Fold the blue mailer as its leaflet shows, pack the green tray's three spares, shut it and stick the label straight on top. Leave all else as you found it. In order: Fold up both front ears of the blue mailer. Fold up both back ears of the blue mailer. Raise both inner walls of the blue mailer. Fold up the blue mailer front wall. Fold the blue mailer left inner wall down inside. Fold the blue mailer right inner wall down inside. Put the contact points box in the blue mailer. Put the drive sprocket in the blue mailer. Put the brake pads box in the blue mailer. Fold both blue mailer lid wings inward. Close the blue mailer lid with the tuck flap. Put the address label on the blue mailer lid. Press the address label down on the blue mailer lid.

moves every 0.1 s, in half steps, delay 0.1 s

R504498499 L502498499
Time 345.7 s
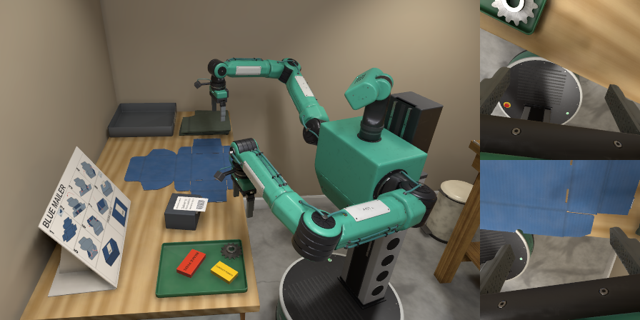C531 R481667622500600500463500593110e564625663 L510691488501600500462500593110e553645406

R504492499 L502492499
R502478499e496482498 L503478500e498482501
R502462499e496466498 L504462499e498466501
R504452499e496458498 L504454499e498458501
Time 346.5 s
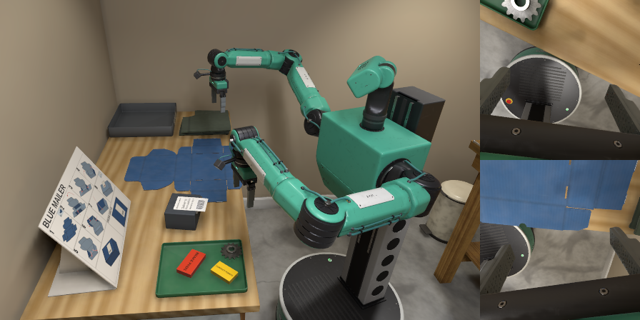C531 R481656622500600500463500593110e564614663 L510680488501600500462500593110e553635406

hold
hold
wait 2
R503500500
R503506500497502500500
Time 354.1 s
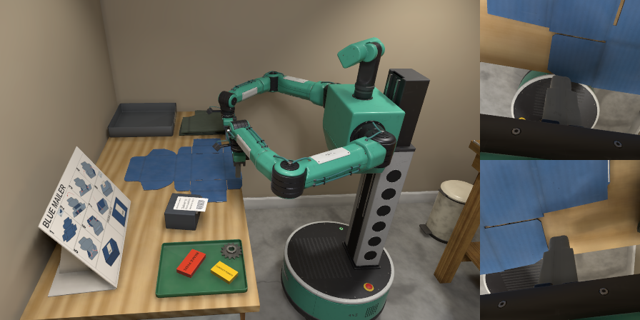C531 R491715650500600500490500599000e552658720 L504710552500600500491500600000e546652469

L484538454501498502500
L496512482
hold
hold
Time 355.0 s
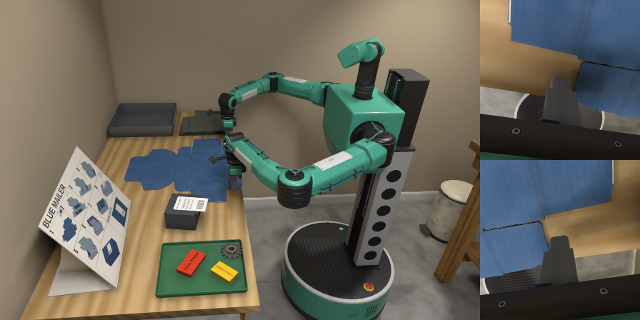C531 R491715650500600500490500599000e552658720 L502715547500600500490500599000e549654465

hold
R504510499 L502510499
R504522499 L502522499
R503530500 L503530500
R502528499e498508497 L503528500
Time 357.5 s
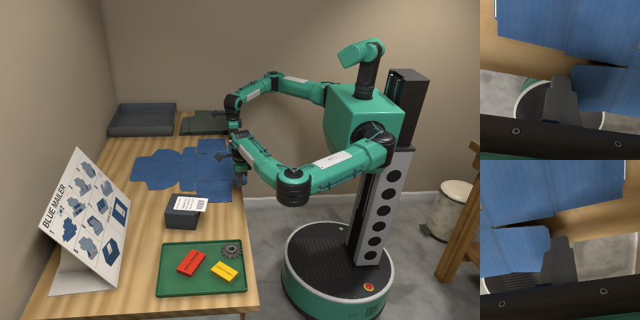C531 R498712646500600502490498599000e552657721 L508712551500600499489501599000e547653467

R502486496 L501486502
R501516520 L504516479
R499538524 L504540473
R502544512 L504546486
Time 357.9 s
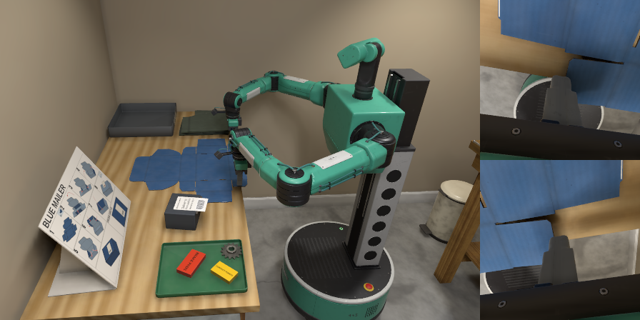C531 R498714648500600501490500599000e554658722 L508715549500600500490500599000e549654465

R502524496 L501524504
R502492483 L500494516e488490517
R504464473 L499464524e483476524
R505448465e478480482 L499448531
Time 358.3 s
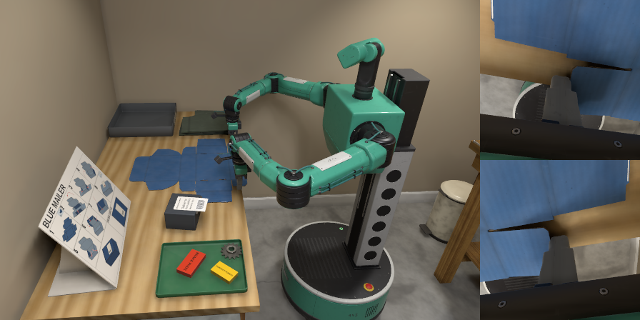C531 R498716646500600501490499600000e553659721 L508716550500600500490500599000e548655466

R507446448e469478471 L499446550
R509454434e463482466 L497452564e467484552
R509474421e455492454 L495472578e465496566
R506486418496500498500 L494488579504500499500
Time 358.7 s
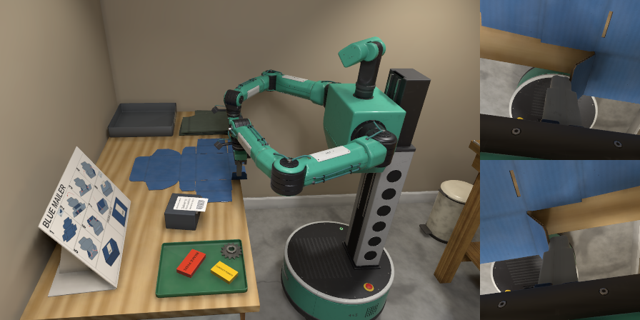C531 R499706634500600501490499599000e546655714 L506706563500600500490500599000e542649477

R507494425482500499500 L493494572517500502500
R511512437469500499500 L499512560531500504500
R509526450463500499500 L499526550538500506500
R506536457463500496500 L498536540537500504500
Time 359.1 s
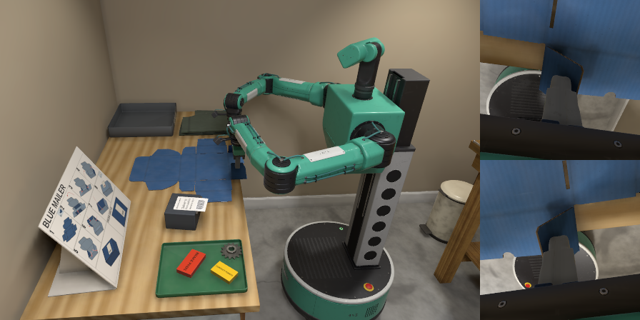C531 R501708620501598482490518598000e544659712 L505708576498598518490482598000e540655480

R504544466465500497500 L496544531535500503500
R503544478468500498500 L499544521532500502500
R503534488476500499500 L500534510524500504500
R502520496486500498500 L502520503515500503500
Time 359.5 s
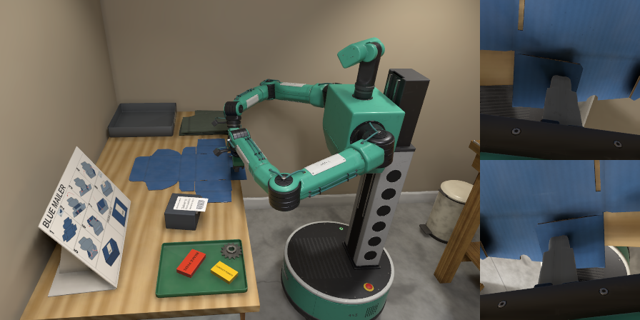C531 R501716615504592462491538592000e548667714 L504716582497593538490462592000e543665476

R502508499494500499500 L503510500
R503504500502500499500 L503502498500500500500
R502484506516500500500 L502484493485500497500
R501462514531500504500e470458478 L505460483469500496500e472442535
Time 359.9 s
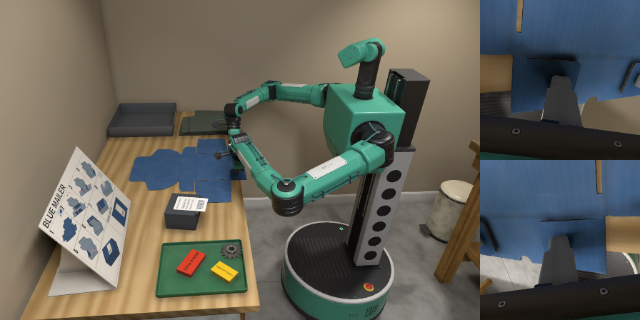C531 R501716615504591459491541591000e550669716 L504717582495591541491459591000e545669473

R499444531541500503500e467442475 L506442469459500497500e471422534
R499436547545500505500 L508438453455500495500e478420530
R498434555542500505500e483468485 L508436443458500495500e488426520
R489436557535500503500 L501436438465500497500
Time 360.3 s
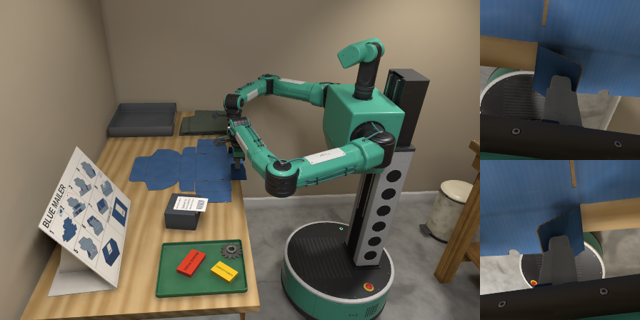C531 R500703624500600491490509599000e544657711 L505704572499600509490490599000e540651480

R456472548521500501500e486464486 L467470442479500499500
R421510535e483476482 L428512448
R400532531 L406534449499500498500e497520505
R397534531e474518464 L403536449e496514511
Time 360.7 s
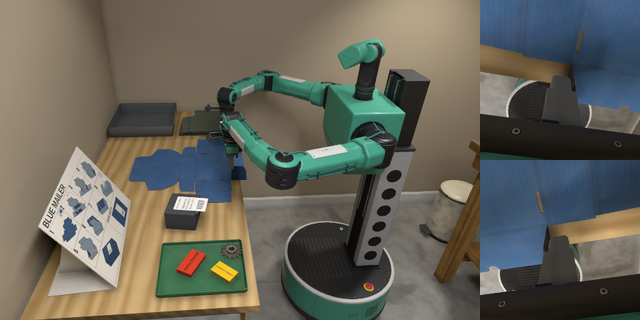C531 R485703633500600500490500599000e541653708 L493704561501600500490500599000e540649480

R400532528e470518460 L406530449
R403536529500500500500 L409534450
R400532528 L406532452e488520530
R398532530 L406534452e486514537
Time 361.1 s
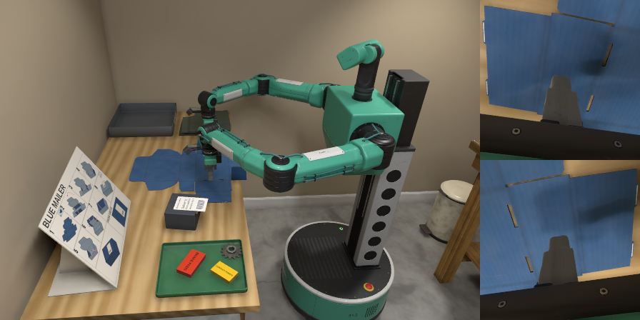C531 R466710638501600500490500599000e536655702 L475710552501600500490500599000e539652482

R400534528 L407534451e483516546
R409538527 L413534454e481522556
R441532516 L445530472
R481532505 L483532491
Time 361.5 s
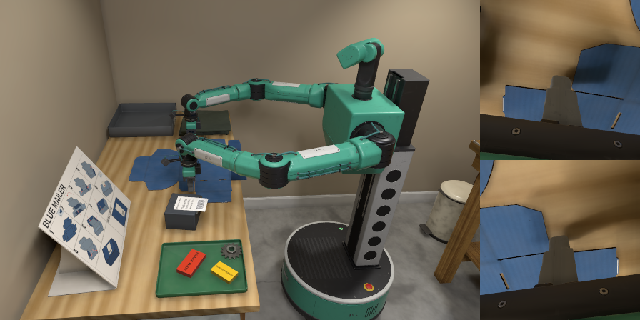C531 R445718644501600500490500599000e528658686 L455719541501600500490500599000e535656492

R502518499 L500516500
L503504500
hold
hold
R503504488 L497502510
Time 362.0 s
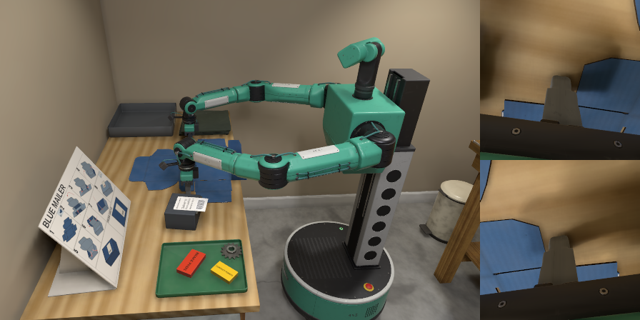C531 R444719644500600500490500599000e528659686 L455720541500600500490500599000e535657493

R501502476 L495502519
R501502476 L493500521
R502500483500502500500 L498500514
R503492490 L501490507
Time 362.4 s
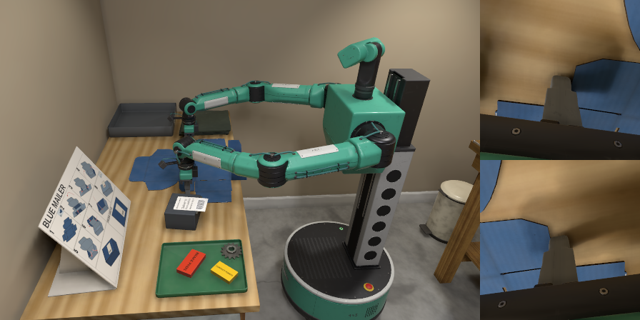C531 R444719642500600501490499599000e528659684 L454720544500600500490500600000e534657496

R503482490 L502480506
R503468488 L502468509
R505460483 L504460515
R505458478 L503456520
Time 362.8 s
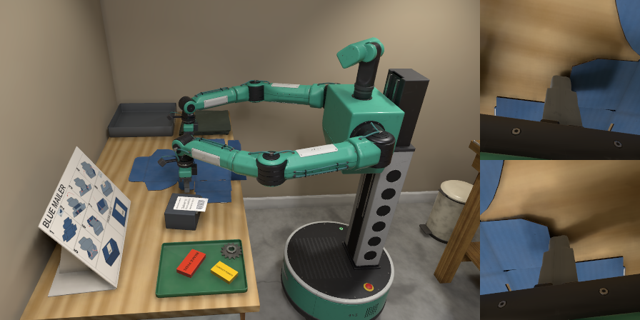C531 R444715641500600501491499600000e527657684 L454716544500600499490501599000e534655496

R507462477 L502460522
R503486495497498500500 L502486503503502500500
R501516517 L504516479
R500540523 L504540473e504516486
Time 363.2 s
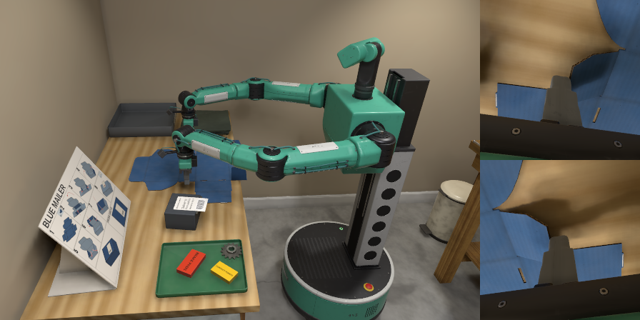C531 R445710639500600501490499600000e527655683 L454711546500600500490500600000e534653497

R502544512 L503544485
R503522495 L502522503
R505492483 L502492516
R504464473 L501464524
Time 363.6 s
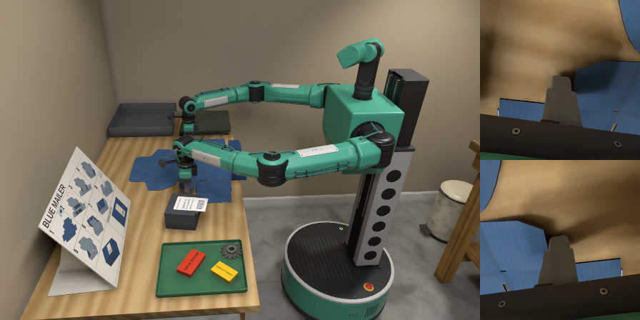C531 R444718641500600500490500600000e528659684 L454718544500600500491500600000e534655496

R505448465 L501448533
R507446448e484474467 L499446550
R508454433e482474458 L498454565
R508470420 L497470579
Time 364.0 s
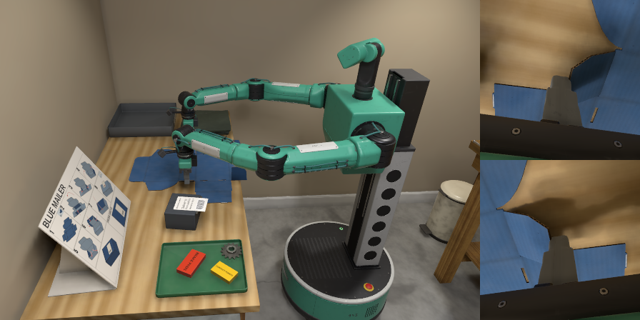C531 R445707635500600501491499600000e526653680 L453707551500600500490500600000e532650503

R508486417497500500500 L495488583503500500500
R508498427483500498500 L496498572517500502500e493506546
R509510437468500498500 L497510561531500504500
R507526448462502497500 L497526548537500504500
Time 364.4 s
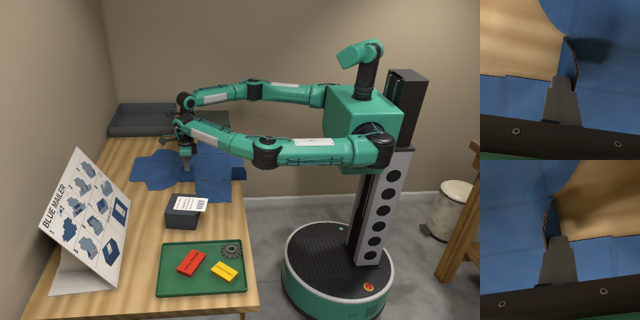C531 R446705620501600496490504599000e524653674 L452706566500600504491496599000e531650512

R506538457463500499500 L500538541538500503500
R505544468466500499500 L498544530537500504500
R504544479468500498500 L499544518532500505500
R503532488476500499500 L502532509522498503500
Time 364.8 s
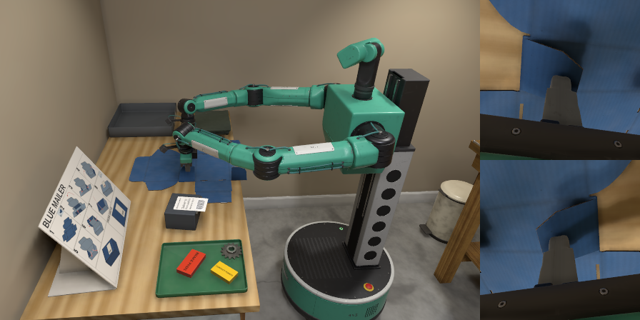C531 R447714610503594467491533594000e526665677 L451714575497594533491466594000e532663506

R502520496486500498500 L502518503514500502500
R503508498494500499500 L503508500508500501500
R503504500502500499500 L504502499500500500500
R504484505516500500500 L503484495485500497500
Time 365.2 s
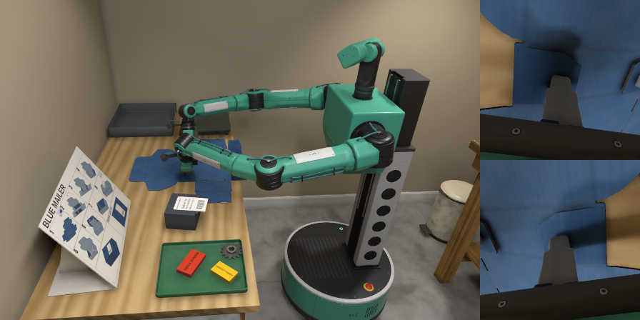C531 R447716609504591458491542590000e527668678 L451717576495590543491457590000e533666504

R503462513530500502500 L504460486469500496500
R501442530541500503500 L506442469459500497500e488430540
R499436547547500504500 L510436451455500498500
R498432555542500505500 L510432441459500497500
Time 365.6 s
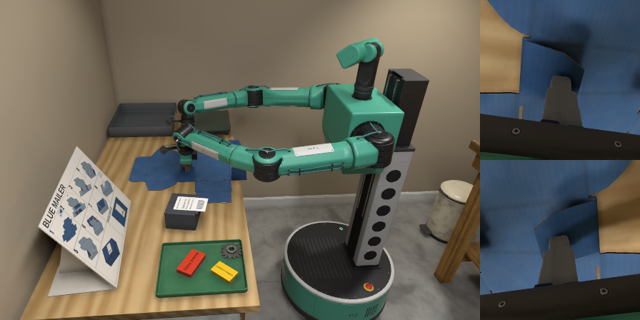C531 R447709614502598479491521597000e525657675 L451709572498598521491479597000e531653509

R503436562535500503516e498444497 L513436436466500496516
R529460572521500501500e512468541 L538460432479500496500
R553490580508500501526e530494586 L568490428492500499531
R563518583500500500500 L580520427500500500500
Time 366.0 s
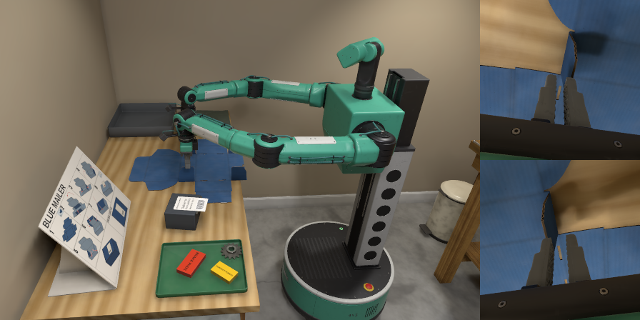C531 R448699626500600500490500600016e525650679 L455699560500600501491499600016e532646506

R561534580494500499514 L575536430506500501514
R557550578492500499500 L569552430507500499500
R553556576492500499514 L566558432509500498515e543536407
R553558576493500498500 L565560433509500498500e547534414
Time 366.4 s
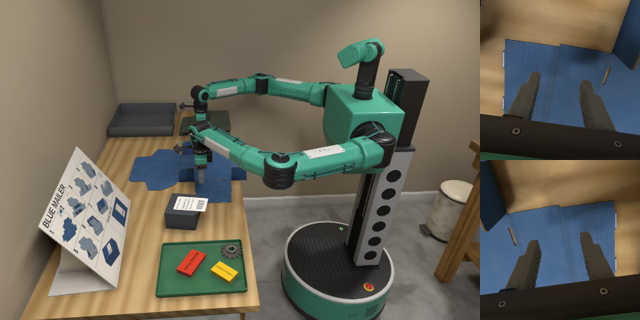C531 R462707645500600496491504599055e539656705 L472708543499600503491497600055e542652475

R549554568493500498500 L558556438508500501500e547534424
R532546544 L537548460e531528455
R511534514 L514536486
R500520500 L502518499
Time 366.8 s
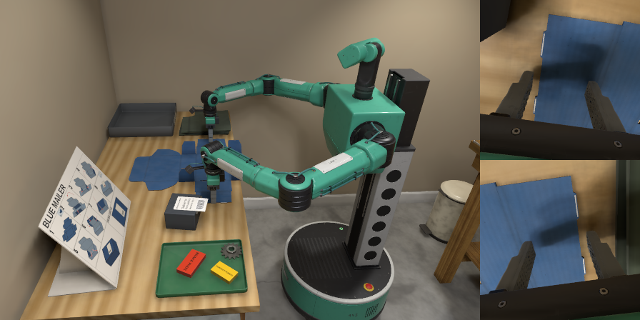C531 R470717657501600493491508599059e546660714 L482718533499600508491492599060e550657464

hold
hold
R504504486 L503504510
R507502474 L503500520
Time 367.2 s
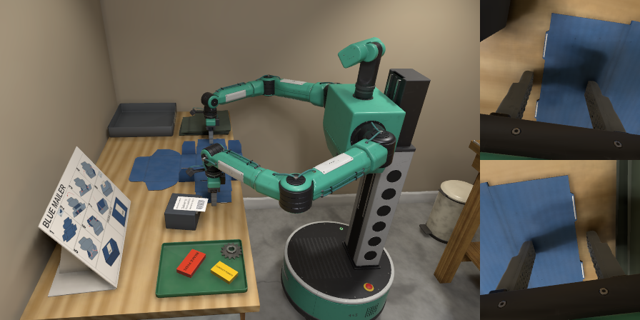C531 R470719657501600493491507599060e546661714 L482719533499600507491493599060e549658465

R506500472 L505500522
R505498481 L503498513
R504490489 L502490506
R504478486 L502476506
